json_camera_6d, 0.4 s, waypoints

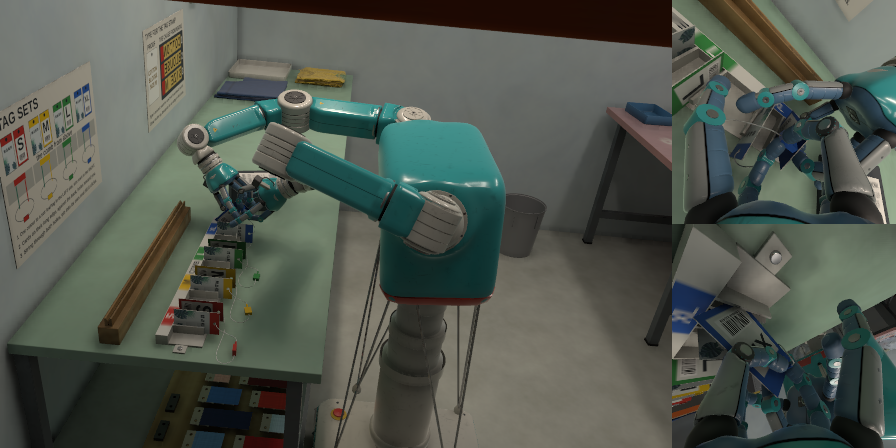R -232 -38 1574, 59 80 12, 80 -55 -24, 0, tips 0 -4 109, 75 0 122, 0 10 114, -75 0 122. L -238 -34 1549, -86 42 29, -50 -79 -35, 2, tips 0 8 111, 76 0 121, 0 -8 111, -75 0 122. Base. Camera 788, 8 -88 -46
{"right": {"position": [-0.232, -0.038, 1.574], "rotation": [0.125, -0.241, 0.962, 0.800, -0.549, -0.242], "gripper": 0.000, "thumb": [0.000, -0.004, 0.109], "index": [0.075, 0.000, 0.122], "middle": [0.000, 0.010, 0.114], "ring": [-0.075, 0.000, 0.122]}, "left": {"position": [-0.238, -0.034, 1.549], "rotation": [-0.088, 0.445, -0.891, -0.504, -0.792, -0.346], "gripper": 0.002, "thumb": [0.000, 0.008, 0.111], "index": [0.076, 0.000, 0.121], "middle": [0.000, -0.008, 0.111], "ring": [-0.075, 0.000, 0.122]}, "base": [0.000, 0.000, 0.000]}

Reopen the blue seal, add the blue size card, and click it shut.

{"right": {"position": [-0.232, -0.038, 1.574], "rotation": [0.125, -0.240, 0.963, 0.803, -0.545, -0.240], "gripper": 0.013, "thumb": [0.000, -0.013, 0.110], "index": [0.087, 0.000, 0.116], "middle": [0.000, 0.013, 0.112], "ring": [-0.087, 0.000, 0.116]}, "left": {"position": [-0.239, -0.034, 1.549], "rotation": [-0.091, 0.441, -0.893, -0.504, -0.794, -0.340], "gripper": 0.000, "thumb": [0.000, -0.004, 0.102], "index": [0.076, 0.000, 0.122], "middle": [0.000, 0.012, 0.092], "ring": [-0.075, 0.000, 0.122]}, "base": [0.000, 0.000, -0.001]}
